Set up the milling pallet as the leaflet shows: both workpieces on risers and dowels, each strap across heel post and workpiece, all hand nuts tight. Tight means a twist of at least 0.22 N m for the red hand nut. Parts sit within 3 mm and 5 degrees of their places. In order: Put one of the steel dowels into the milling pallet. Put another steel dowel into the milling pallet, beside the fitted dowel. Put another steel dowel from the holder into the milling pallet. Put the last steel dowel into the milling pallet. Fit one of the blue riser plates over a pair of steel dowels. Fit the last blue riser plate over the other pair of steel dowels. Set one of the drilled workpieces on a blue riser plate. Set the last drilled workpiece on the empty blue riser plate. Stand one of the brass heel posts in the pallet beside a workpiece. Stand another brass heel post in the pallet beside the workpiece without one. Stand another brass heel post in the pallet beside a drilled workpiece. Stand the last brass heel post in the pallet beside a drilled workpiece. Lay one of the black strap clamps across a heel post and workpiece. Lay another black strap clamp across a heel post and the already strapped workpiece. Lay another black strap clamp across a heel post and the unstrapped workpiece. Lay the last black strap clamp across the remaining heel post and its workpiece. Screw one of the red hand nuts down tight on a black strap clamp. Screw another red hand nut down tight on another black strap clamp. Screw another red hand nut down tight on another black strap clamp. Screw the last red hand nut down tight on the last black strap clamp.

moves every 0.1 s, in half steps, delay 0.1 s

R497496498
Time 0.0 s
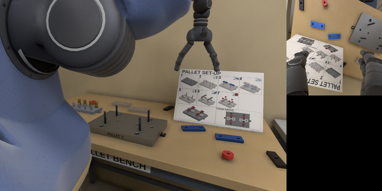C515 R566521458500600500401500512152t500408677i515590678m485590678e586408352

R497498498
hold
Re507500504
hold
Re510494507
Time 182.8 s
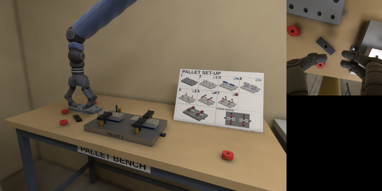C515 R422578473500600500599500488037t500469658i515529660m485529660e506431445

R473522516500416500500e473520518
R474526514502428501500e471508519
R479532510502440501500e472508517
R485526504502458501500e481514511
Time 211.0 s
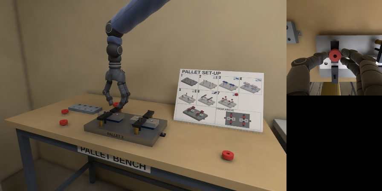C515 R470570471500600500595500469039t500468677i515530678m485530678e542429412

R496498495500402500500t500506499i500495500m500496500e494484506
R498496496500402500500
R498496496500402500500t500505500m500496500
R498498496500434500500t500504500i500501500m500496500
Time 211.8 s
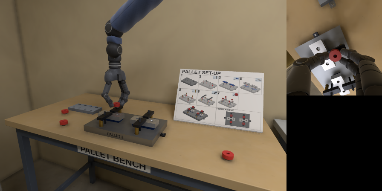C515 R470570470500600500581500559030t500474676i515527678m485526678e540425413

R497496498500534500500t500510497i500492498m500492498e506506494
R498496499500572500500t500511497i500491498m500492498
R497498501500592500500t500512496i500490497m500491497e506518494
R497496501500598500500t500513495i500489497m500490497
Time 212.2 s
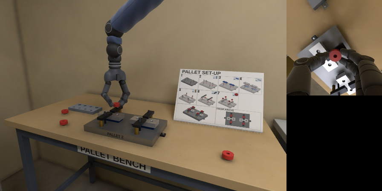C515 R470570471500600500598500519028t500475676i515526678m485525677e541427413

R498496499500598500500t500515495i500488497m500489497
R498498499500600500500e507524493
R498496499501600498500m500489497
R498496499501598498500
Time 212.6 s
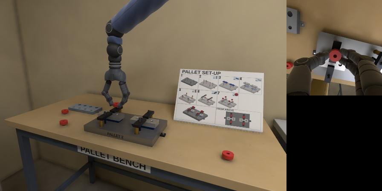C515 R470570471500600500590500457027t500475676i515525678m485525677e542431411

R499498497500598500500e507518493
R499496497500600500500
R499496497500600500500
R499498497500598500500
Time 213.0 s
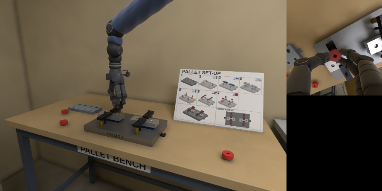C515 R470570471500600500531500405027t500474676i515525678m485524677e544435410

R499498497500598500500
R499496497500598500500e504512493
R499496497500598500500
R498496496498598499500
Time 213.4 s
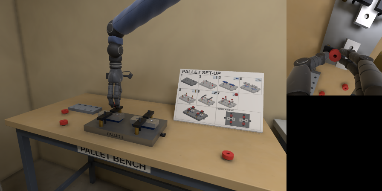C515 R471570471500600500460500408027t500474676i515525678m485524678e545438408

R498496496500600500500e507518493
R498496496500600500500
R499496494500598500500
R498498496500598500500
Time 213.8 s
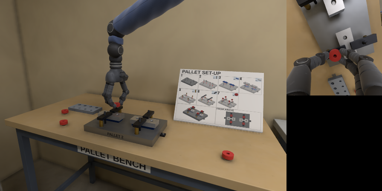C515 R471570471500600500413500450027t500474676i515525678m485524678e546442407

R496496495500598500500e503512495
R496496495499600502500
R496498495499600502500e504510493
R496496495500598500500
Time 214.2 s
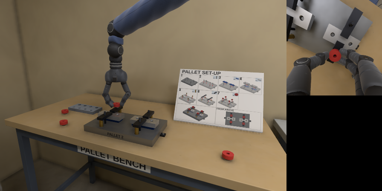C515 R471570471500600500402500520027t500475676i515525678m485524678e547444405

R495496497500598500500
R495496497500598500500
R495496497500598500500e503512495
R495496497500600500500
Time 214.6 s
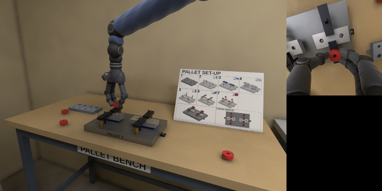C515 R471570470500600500440500580027t500475676i515525678m485524678e547447405

R494496498500600500500
R494496498500598500500e503512495
R496496499500598500500t500514495i500490497m500491497
R496496499500576500500t500507498i500495499m500496499
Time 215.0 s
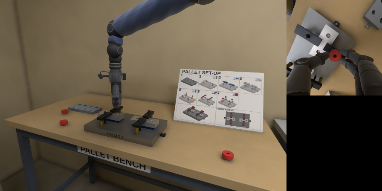C515 R471570470500600500508500600027t500475676i515525678m485525678e547450405

R496496499500542500500t500499500i500501500m500501500
R497496498500516500500t500498500i500501500m500501500
Rt500497500i500503500m500503500
R498498499t500497500i500504500m500503500
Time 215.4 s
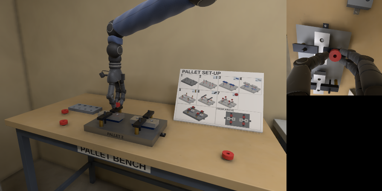C515 R470570470500600500536500593031t500473677i515527678m485526678e547451404

Rt500497500m500504500
Rt500497500m500502500
hold
R497496498500490500500
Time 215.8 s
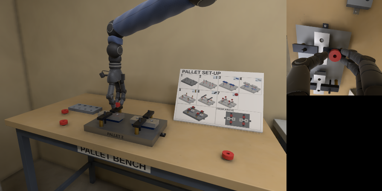C515 R470570470500600500536500593039t500469677i515530678m485530678e547451404

R497496498500456500500e500492500
R498496499500420500500m500501500
R500496500502404501500e501488498
R499500497500402500500
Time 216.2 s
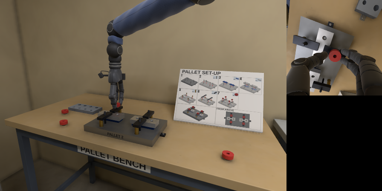C515 R470570470500600500488500599039t500468677i515530678m485530678e547449405

R499498497500400500500
R498496499500400500500e499490502
R500496500501400498500
R500496500503402499500e498484503
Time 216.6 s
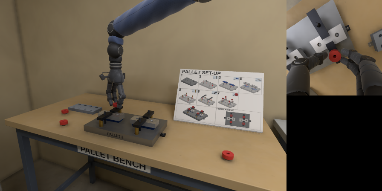C515 R471570470500600500425500566040t500468677i515530678m485531678e547446405

R498498499500402500500
R498496499500400500500
R497496501500400500500e497490505
R498498499500402500500
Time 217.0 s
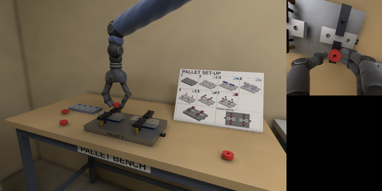C515 R471570471500600500400500508040t500468677i515530678m485531678e546443406

R496496499500402500500e496484507
R496496499500400500500
R496496499501400498500
R497498498501400498500e497488505
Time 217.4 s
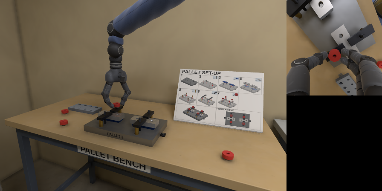C515 R471570471500600499421499439040t500468677i515530678m485531678e545440408

R498496499500400500500
R497496501500402500500
R497498498500402500500e498488503
R495498497500400500500
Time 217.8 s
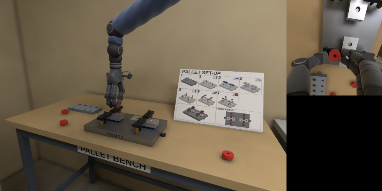C515 R471570471500600500481500402040t500468677i515530678m485531678e544437409

R494496498502400501500e494482506
R495498497500402500500
R497496498500402500500
R497496498500400500500e499488502
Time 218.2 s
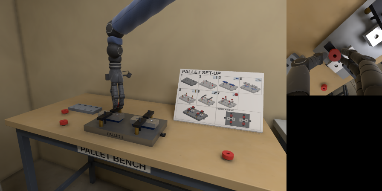C515 R470570471500600500551500414040t500468677i515530678m485531678e543434411

R498498496500400500500
R498496496500402500500e494484506
R497496498500402500500
R497496498500400500500e494482506
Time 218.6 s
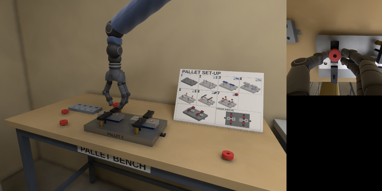C515 R470570471500600500595500470040t500468677i515530678m485531678e542430412

R496496495502400501500t500505500i500494500m500495500
R498496496502400501500e496482502
R499498494500406500500t500505500i500494500m500495500
R497496498500438500500t500505500i500500499m500495500
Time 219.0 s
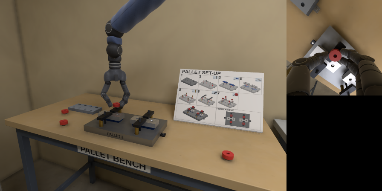C515 R470570471500600500587500549032t500473677i515527679m485527678e540425413

R498498496500476500500t500503499i500496498m500498499
R497498498500496500500t500508497i500491497m500494498
Rt500511496i500488497m500492497
hold
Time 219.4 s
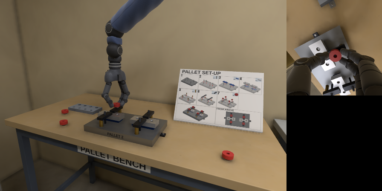C515 R470570470500600500581500558028t500475676i515526678m485525678e540425413

Rm500492498
R497496498500518500500
R498496499500556500500m500491497
R498496499500586500500t500512496i500488497m500490497e506516494
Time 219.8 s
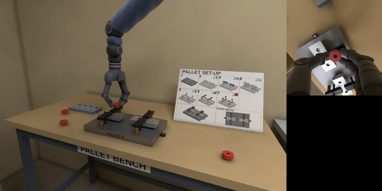C515 R470570471500600500594500535028t500475676i515525678m485525678e541426413

R497496501500598500500t500514495i500487496m500489497
R496496499500598500500t500515495
R498496499500598500500i500487496
R498496499500600500500e507516493
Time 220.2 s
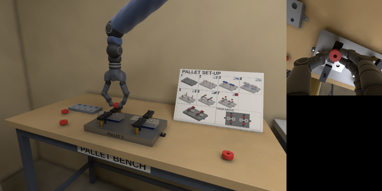C515 R470570471500600500593500464027t500475676i515525678m485525678e542431411

R498496499500600500500
R498496499498598499500
R499496497498598499500
R499496497500598500500e504518493
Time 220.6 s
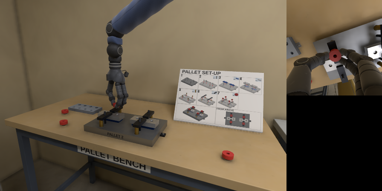C515 R470570471500600499546500411027t500475676i515525678m485524678e543434410

R499496497500600500500
R499496497500600500500
R499496497500598500500e504518493
R498496496500598500500t500514495i500489497m500491497
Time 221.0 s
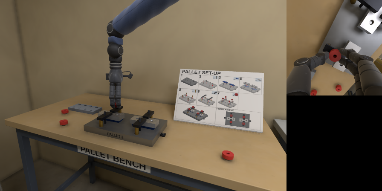C515 R471570471499600500476500403027t500474676i515524678m485524678e544437409

R498496496498598499500
R498496496498598499500e506518494
R498496496500600500500
R498496496500600500500e507514493
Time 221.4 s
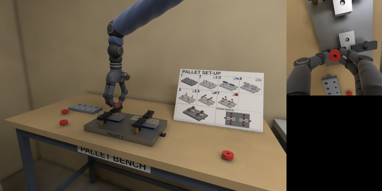C515 R471571471500600500423500437028t500474676i515524678m485524678e545441407

R498496496500598500500
R498496496500598500500
R496496495500600500500e506516492
R496496495500598500500
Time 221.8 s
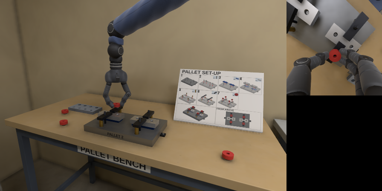C515 R471571471500600500400500504028t500474676i515524678m485524678e546444406

R496496495500598500500
R495496497500598500500e503512495
R495496497500600500500
R495496497500600500500
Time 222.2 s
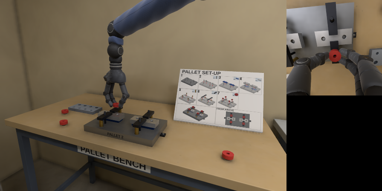C515 R471571470500600500435500576027t500474676i515524678m485524678e547446405

R495496497500598500500
R495496497500598500500e504510493
R494496498500598500500
R496496499500598500500
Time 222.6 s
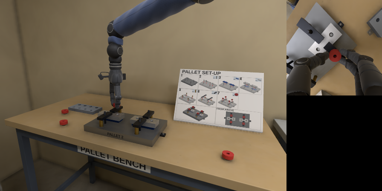C515 R471571470500600500501500600027t500474676i515524678m485525678e547449405

R496496499500588500500t500509497i500493498m500494498e504512493
R497496498500556500500t500502500i500498500m500499500
R497496498500526500500t500499500i500501500m500501500
Rt500498500i500502500m500502500
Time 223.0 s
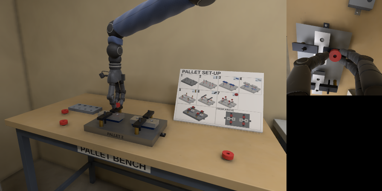C515 R470571470500600500536500593031t500473677i515526679m485526678e547451404

Rt500497500i500503500m500503500
Rt500496500i500504500m500504500
Ri500504500
R498496499500498500500
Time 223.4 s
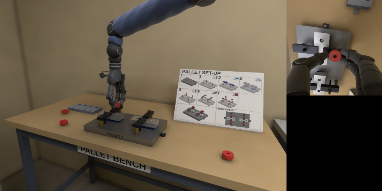C515 R470571470500600500536500593038t500469677i515530679m485530678e547451404

R498496499500468500500
R498498499500428500500
R499498497500406500500i500500499e500490500
R499496497500400500500
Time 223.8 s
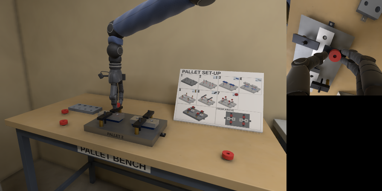C515 R471571470500600500494500600039t500469677i515531678m485530678e547450405

R498496499502400501500t500499500e499484502
R498498499500400500500
R500496500501400498500
R498498499501402498500e502490501
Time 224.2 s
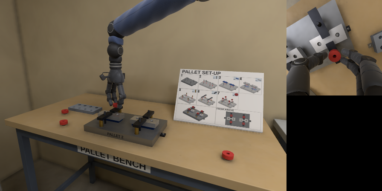C515 R471571470500600500422500563040t500468677i515531678m485530678e547447405

R498496499500402500500
R498494499500400500500
R499494502500400500500
R497500501500400500500e496486507
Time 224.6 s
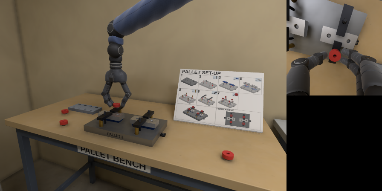C515 R471571471500600500400500495040t500468677i515531678m485530678e546445406

R497498501500402500500
R497496501500402500500e496484507
R497498498500400500500
R496496499503400499500e498484503
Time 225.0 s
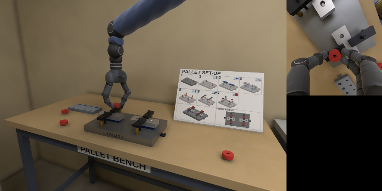C515 R471571471500600500429499429040t500468677i515531678m485530678e545441408

R497498498501402498500
R496496499500402500500
R496498499500400500500e498490503
R497498498500400500500
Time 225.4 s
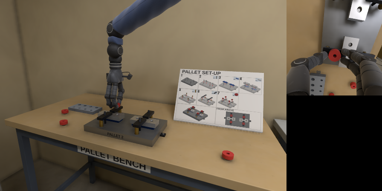C515 R471571471500600500494500400040t500468677i515531678m485530678e544438409

R495496497500400500500e497480505
R495494497500402500500
R495496497500402500500
R498498496500400500500e499486502
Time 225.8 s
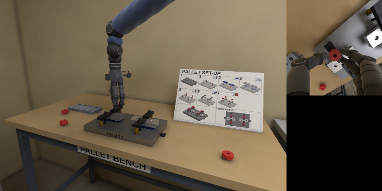C515 R470571471500600499555499416040t500468677i515531678m485530678e543434411

R498496499502400501500
R497496498502402501500
R496498495500402500500e494486506
R498496496501400498500
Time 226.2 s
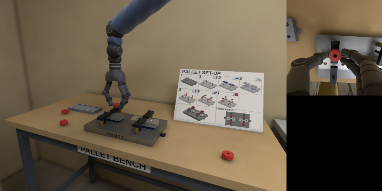C515 R470571471500600500597500474040t500468677i515531678m485530678e542430412

R497496498500400500500t500505500i500496500m500496500e494482506
R498496496500400500500t500506500m500495500
R498498496500402500500i500496500m500495500e494482506
R498498496500428500500t500505500i500496500m500495500
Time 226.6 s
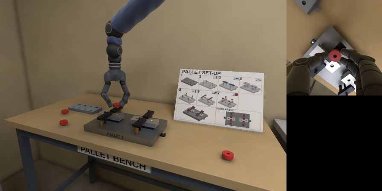C515 R470571470500600500589500545032t500473677i515528678m485527678e540426413

R497496498500466500500t500502500i500499500m500499500
Rt500508497i500495498m500495498
Rt500513495i500491497m500490496
Rt500516494i500488497m500487496
R498496499500524500500i500488497
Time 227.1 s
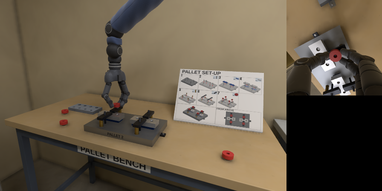C515 R470571470500600500581500558028t500475676i515526677m485525678e540425413

R498496499500564500500t500516494i500488497m500487496
R497496501500590500500e506520494
R497496501500598500500
R498496499500600500500
